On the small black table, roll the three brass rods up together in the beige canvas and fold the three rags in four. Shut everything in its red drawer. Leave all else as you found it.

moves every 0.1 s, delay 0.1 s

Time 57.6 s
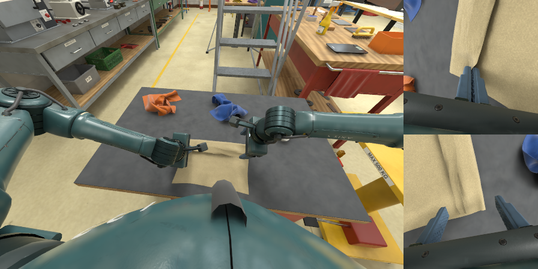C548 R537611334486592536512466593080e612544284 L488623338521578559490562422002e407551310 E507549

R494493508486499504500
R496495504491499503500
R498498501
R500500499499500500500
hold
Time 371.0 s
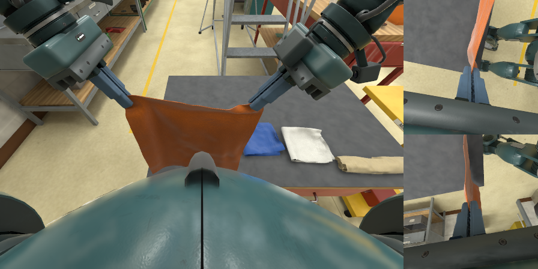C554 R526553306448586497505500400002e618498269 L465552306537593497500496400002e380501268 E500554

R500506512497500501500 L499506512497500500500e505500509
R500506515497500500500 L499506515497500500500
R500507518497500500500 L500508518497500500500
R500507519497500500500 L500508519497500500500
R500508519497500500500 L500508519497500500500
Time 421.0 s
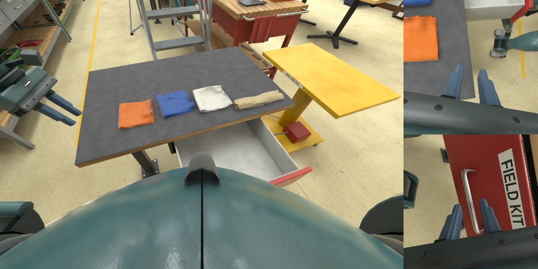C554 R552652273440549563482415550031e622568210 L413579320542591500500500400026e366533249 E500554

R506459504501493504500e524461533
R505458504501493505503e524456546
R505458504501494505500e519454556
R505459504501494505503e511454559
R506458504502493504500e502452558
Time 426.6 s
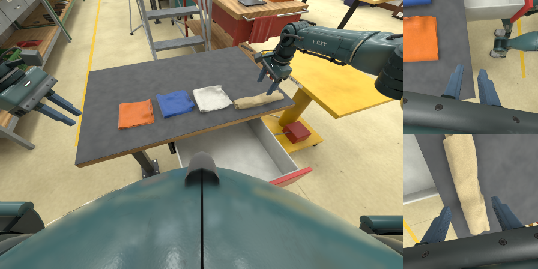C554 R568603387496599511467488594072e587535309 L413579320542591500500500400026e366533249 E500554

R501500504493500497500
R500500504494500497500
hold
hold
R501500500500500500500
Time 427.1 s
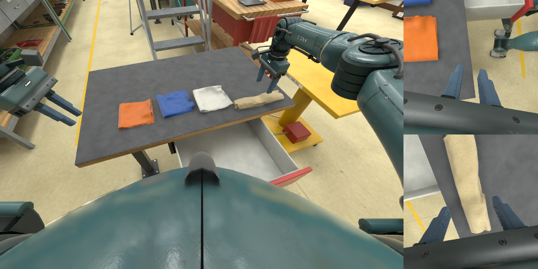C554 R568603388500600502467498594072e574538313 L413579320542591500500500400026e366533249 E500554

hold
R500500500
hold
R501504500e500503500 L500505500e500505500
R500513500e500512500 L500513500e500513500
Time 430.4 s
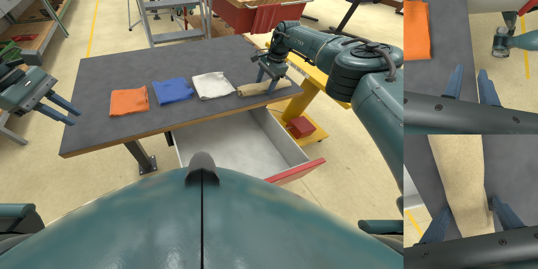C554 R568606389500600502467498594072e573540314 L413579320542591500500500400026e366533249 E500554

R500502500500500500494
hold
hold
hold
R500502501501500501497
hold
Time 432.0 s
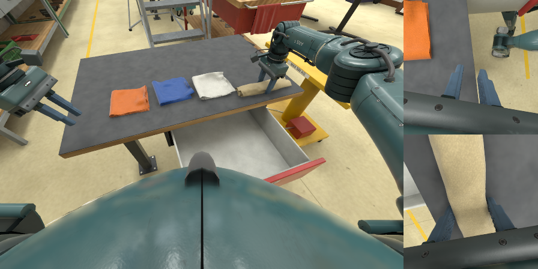C554 R568606388500600501468499595052e572540314 L413579320542591500500500400026e366533249 E500554

hold
hold
R499502502501499500490
R499502502501499500490
R499502501501500501490
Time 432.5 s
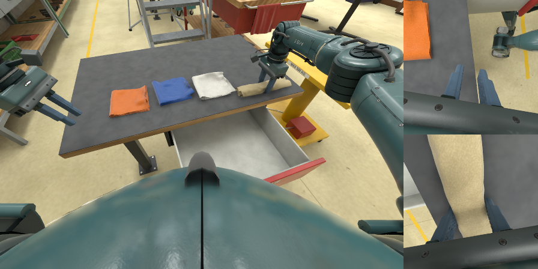C554 R568606388500600501467499594047e572540314 L413579320542591500500500400026e366533249 E500554

R499502501501500501490
R499502501500500500490
hold
hold
hold
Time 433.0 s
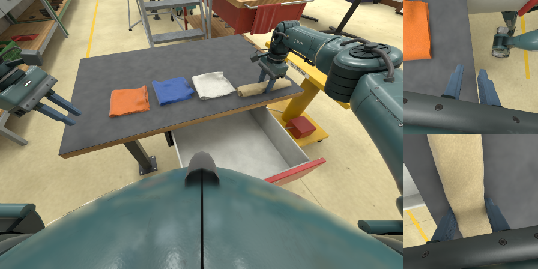C554 R568606388500600501467499595046e572540314 L413579320542591500500500400026e366533249 E500554

R500499501
R500497500
R500495499
R501492498
R501487495
R500483492
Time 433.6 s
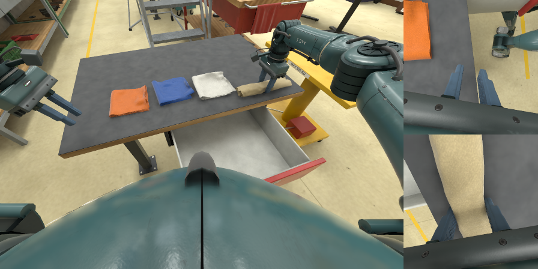C554 R568605388500600501467499594046e575539313 L413579320542591500500500400026e366533249 E500554

R501479491
R500479489
R498481484
R495485479
R494486475e526483486
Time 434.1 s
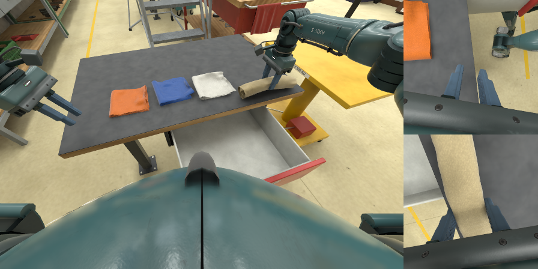C554 R568596381500600502467499595046e590529308 L413579320542591500500500400026e366533249 E500554

R493486474e523483486
R493485474e520486487
R493487475e517489488
R491492475e515490488
R489496475
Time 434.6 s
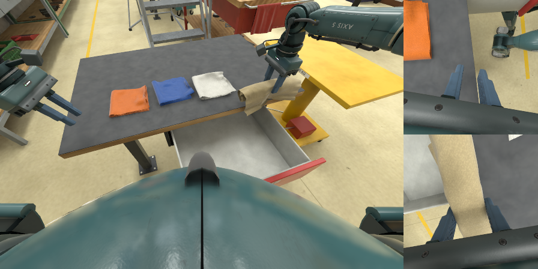C554 R564590367500600502467498595046e601522300 L413579320542591500500500400026e366533249 E500554

R487499474
R487499474
R488499474
R488499474
R487499474
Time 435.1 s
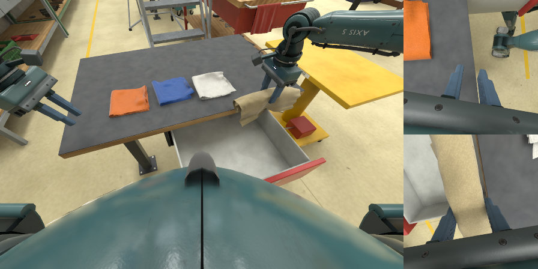C554 R558591353500600502467498595046e606520296 L413579320542591500500500400026e366533249 E500554

R487500475
R488506479
R489513485
R490518487
R489518488
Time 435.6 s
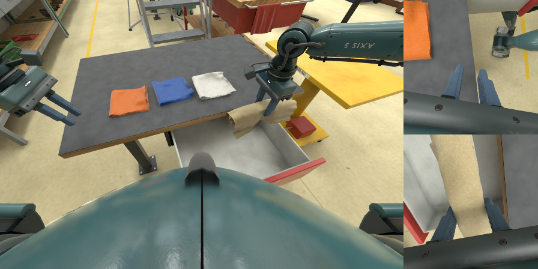C554 R551595342500600502467498595046e608522295 L413579320542591500500500400026e366533249 E500554

R489517488e496503504
R490517489e495504505
R494521494e496509505
R497526498e495512506
R499529501e493513507
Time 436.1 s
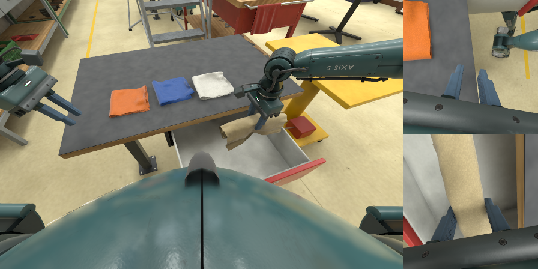C554 R547606338500600502467498594046e606525297 L413579320542591500500500400026e366533249 E500554

R500528502e494513506
R500527501e495514505
R500527501e493514506
R500524501
R501520502
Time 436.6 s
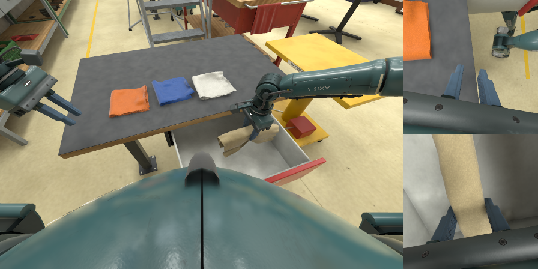C554 R547622338500600502467498594046e602533301 L413579320542591500500500400026e366533249 E500554

R502517502
R502516502
R501509500
R500501500
hold
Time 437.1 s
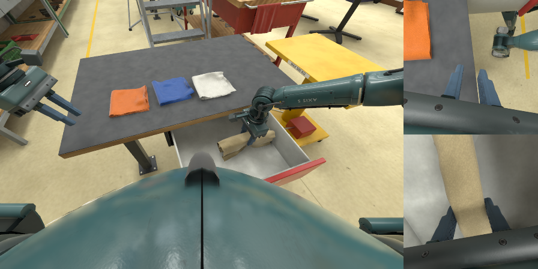C554 R547632339499600502467498594046e601538302 L413579320542591500500500400026e366533249 E500554

hold
hold
hold
R500497500
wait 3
R501506499
R503514499
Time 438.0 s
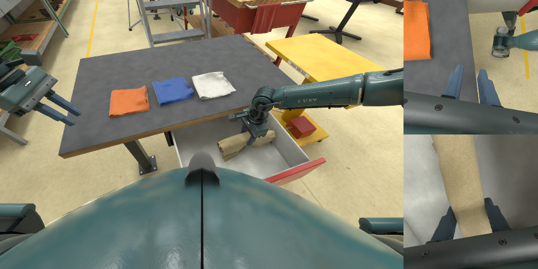C554 R547632339499600502467498594046e601538302 L413579320542591500500500400026e366533249 E500554

R504515497
R502511497
R502508496
R502508495
R503506492499500500500
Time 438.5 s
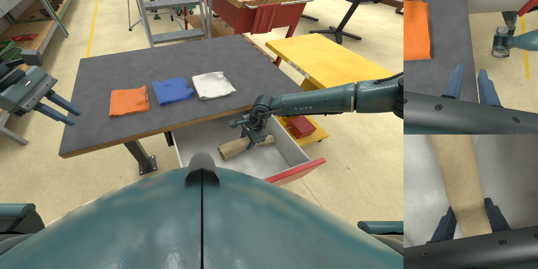C554 R549640338499600502467498594046e600542302 L413579320542591500500500400026e366533249 E500554

R503504489
R504503489499500500500
R504503488499500499500
R504503488499500499500
R504503488
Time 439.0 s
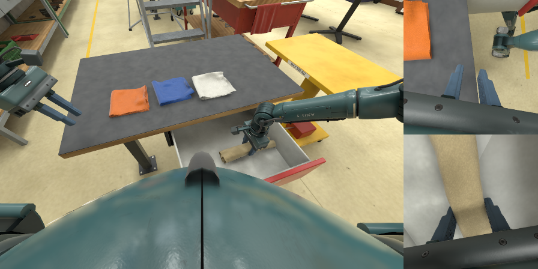C554 R551643332500600500467500594046e602544300 L413579320542591500500500400026e366533249 E500554

R504503488499500500500
R504503488498500500500
R504502488
R504501487499500499500
R504501487499500499500e505505495
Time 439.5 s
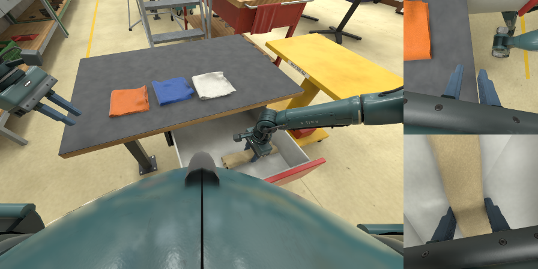C554 R553646325500600498467502594046e605545298 L413579320542591500500500400026e366533249 E500554

R505501487e508507492
R505501488499500500500
R504500488498500500500
R504501487
R505502487
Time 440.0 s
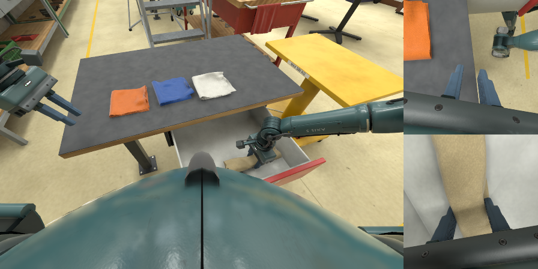C554 R555647319501600496467504594046e608547295 L413579320542591500500500400026e366533249 E500554

R504503490
R502502495498500499500
hold
hold
hold
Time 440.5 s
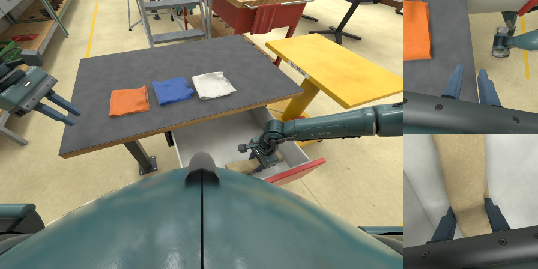C554 R556647316501600496467504594046e610547294 L413579320542591500500500400026e366533249 E500554

R500500499
R500497499
hold
R499499500500500500510
R499500501500500500508
R500500500
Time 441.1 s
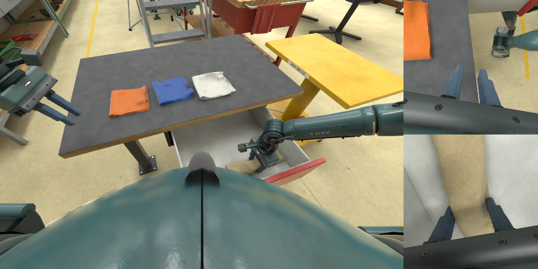C554 R556647316502600495467505594056e610546294 L413579320542591500500500400026e366533249 E500554

hold
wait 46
R500500500500500500504
R500499500
R500498500500500500506
R500497500
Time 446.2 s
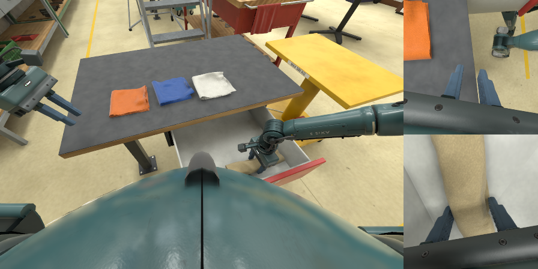C554 R556647316502600495467506594058e610546294 L413579320542591500500500400026e366533249 E500554

R500496501
R500489501
R499481501
R499477502
R499478502
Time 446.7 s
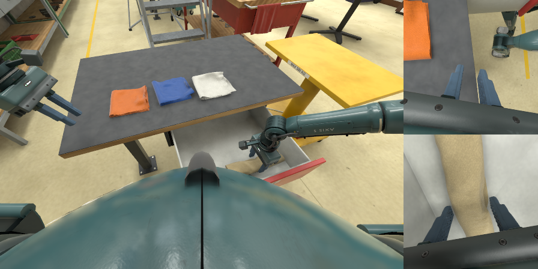C554 R556640316502600495467505594063e612543293 L413579320542591500500500400026e366533249 E500554

R500487500
hold
hold
R500500500
R500498500500499500497 L501500501501501501500
R501488502501498500500 L506501509504505503500
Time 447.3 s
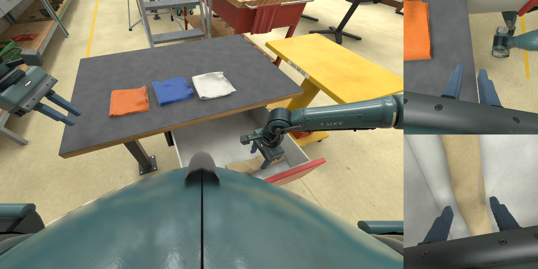C554 R556636317502600495467506594063e612541292 L413579320542591500500500400026e366533249 E500554

R501477504502498501497 L512502517507509506503
R501472504502498501500e507483494 L515503520508511507500
R502471503501497500500 L516503520508511507500
R502471504501497500500 L515503520508511507500e507491522
R502472504501497501496 L515503520509511507500
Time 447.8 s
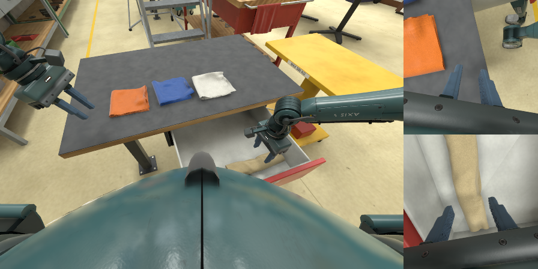C554 R557622318501600498463503593059e616533288 L420581329532594505482512402029e369530260 E500554

R502472504501497501500 L515503521509512507500
R502473504502497501497 L515503520508512507503
R507478507502494500500 L515503520508511508500
R512484510503490500500 L516503520509511508500
R515487513503488500500 L516503521509511507500
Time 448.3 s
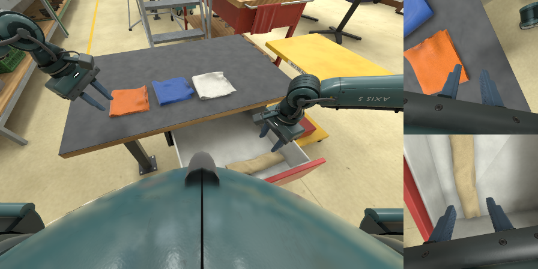C554 R559610321500600501457499590052e619529284 L427582339522597514461522410032e373528270 E500554

R515488512503488500496 L515503521508511507500
R514488512503489500500 L515505521506512507500
R515488512503489500497 L516507522504512508500
R515487513503489500500 L517509523503511509500
R515487512503489500500 L517509523503511509503
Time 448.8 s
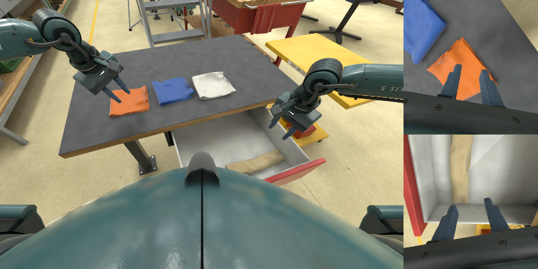C554 R566603327499600506438495578045e623527278 L436585351513597522439525425032e380526282 E500554

R515487512503488499500 L516509522503512508500e523495525
R514487512503488499495 L516508522502512508500e523497523
R514487512503489500500 L516508523503511509500e525498523
R515488512503489500500 L517509522503511508500
R515487512503489500500 L516508522503512508500
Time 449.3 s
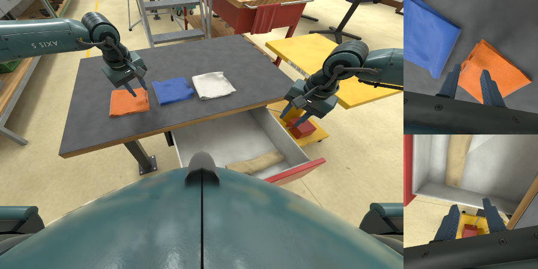C554 R575596334498599511422491562040e626526274 L445590363502597525421517441035e393525296 E500554

R515487512503489500496 L516508522502512508500
R515488512503489500500 L517508523502511509500
R513488511503489500500e502496495 L516507521503510508500
R508492507502493500500 L510505513502507505500
hold
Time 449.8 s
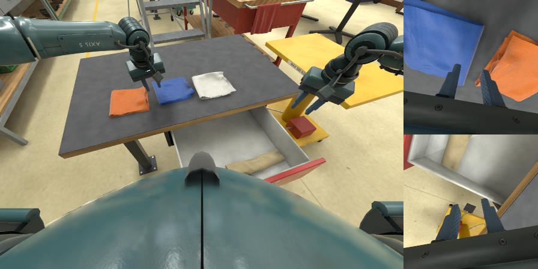C554 R582589340494599516411488544036e627526270 L454595375493595530409506460035e407526306 E500554

hold
hold
hold
L500500500
R500501500
hold
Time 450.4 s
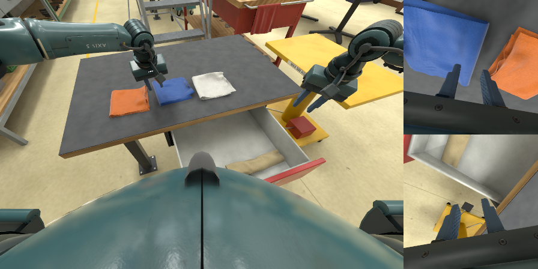C554 R583588341494599516410488542036e627526270 L455595376493595530408505462035e409526306 E500554

hold
hold
L500506503
L499511506
L499513507
L500513506501501499500
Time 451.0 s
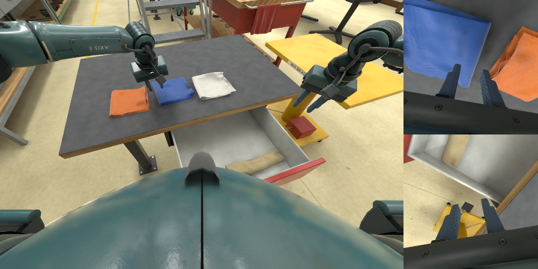C554 R583589341494599516410488542036e627526270 L455598378493595530408505462035e409528307 E500554

L500510504
L499506502
L500505501
L500505500
L499505500
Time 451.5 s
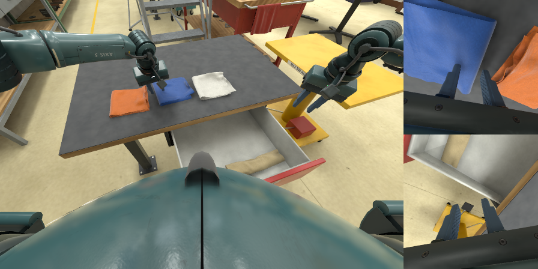C554 R583589341494599516410488542036e627526270 L455603379494595531407506463035e410531308 E500554

L499504501
L500503501
hold
hold
hold
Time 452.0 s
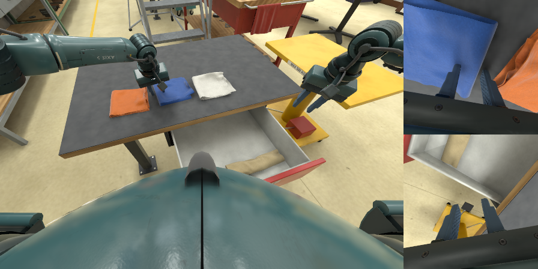C554 R583589341494599516410488542036e627526270 L455604380494595531407506463035e411532308 E500554

L500501500
L500503500
hold
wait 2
L501501500500500500497
L502501500500500500492
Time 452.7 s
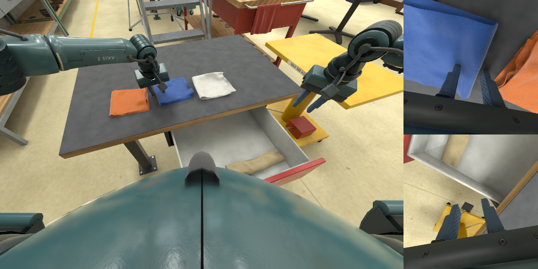C554 R583589341494599516410488542036e627526270 L455605380494595531408506463034e411532308 E500554

L502502501
L502502501500500500495
L503501501500500499500
L502502501500500499496
L502502501
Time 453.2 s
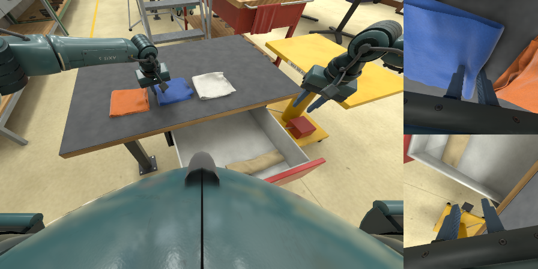C554 R583589341494599516410488542036e627526270 L456605380495595532408507462019e411532308 E500554

L502502501
L502502501
hold
hold
hold
L501502500500501500497
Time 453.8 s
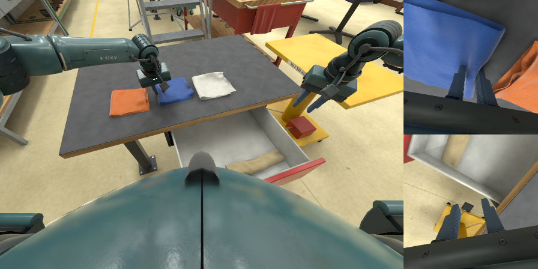C554 R583589341494599516410488542036e627526270 L456605381495595532408507462018e412532308 E500554

L502502500500501499492
L502502500
L502502501500500500495
L502502501
L502502500
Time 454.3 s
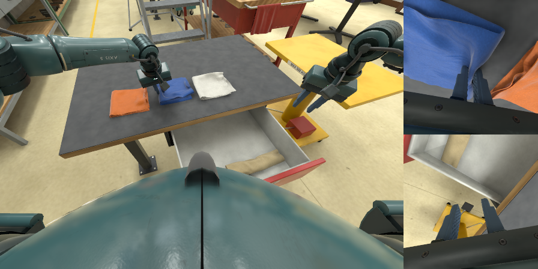C554 R583589341494599516410488542036e627526270 L457605381496595532407508463010e412532309 E500554

L502502500
L502502501499500500496
hold
hold
hold
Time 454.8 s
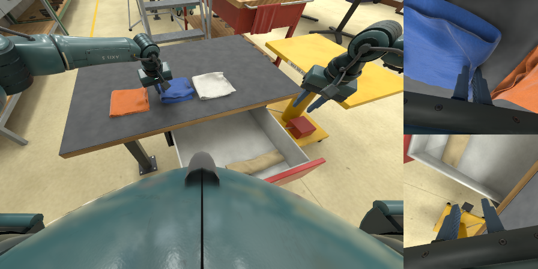C554 R583589341494599516410488542036e627526270 L458604381496595532407508463007e413532309 E500554

L500502500500500500497
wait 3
L501496500500500500497
L503490500500500501500
L503486501
L504484501499500501500
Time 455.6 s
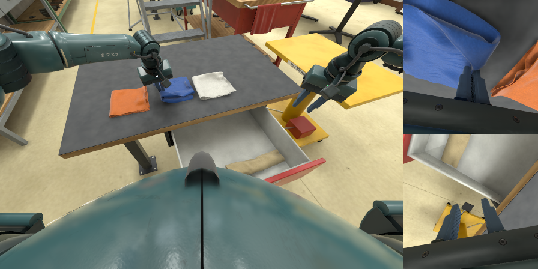C554 R583589341494599516410488542036e627526270 L459601381495595532407508463003e413531309 E500554

L505481502499500501497
L508478502
L510477502
L510477502
L510477502
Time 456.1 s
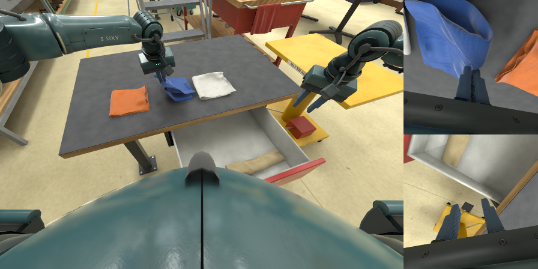C554 R583589341494599516410488542036e627526270 L462591382494595531407506463003e416527310 E500554

L509476502
L509477501500500499500
L509477499501500498500
L509476498
L509475498501500499500
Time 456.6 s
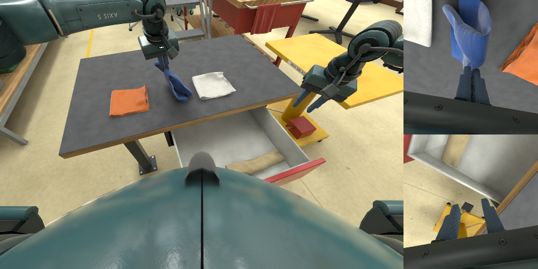C554 R583589341494599516410488542036e627526270 L467578382496595532407508463003e419521310 E500554

L509475499
L508478498500501498500
L505487499
hold
L500500500
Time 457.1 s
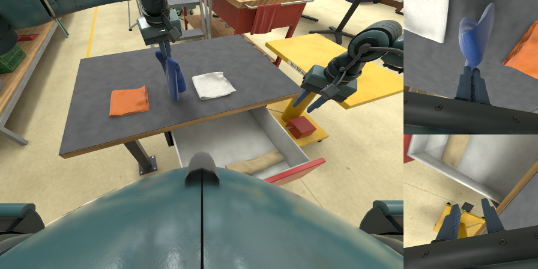C554 R583589341494599516410488542036e627526270 L471568382498595532407510464003e421517309 E500554

hold
hold
hold
hold
hold
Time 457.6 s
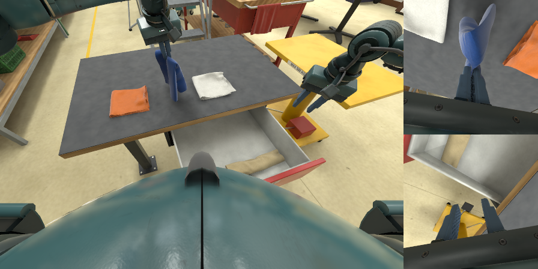C554 R583589341494599516410488542036e627526270 L471568382498595532407510464003e420517309 E500554

hold
hold
hold
hold
hold
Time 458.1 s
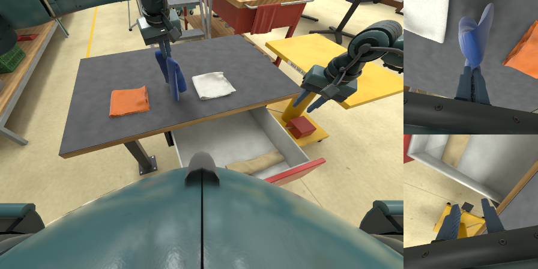C554 R583589341494599516410488542036e627526270 L471568382498595532407510464003e420517309 E500554

hold
hold
hold
hold
hold
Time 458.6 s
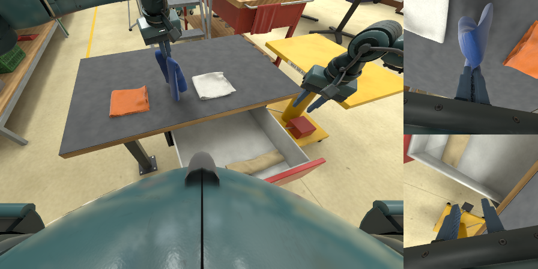C554 R583589341494599516410488542036e627526270 L471568382498595532407510464003e420517309 E500554

hold
hold
hold
hold
hold
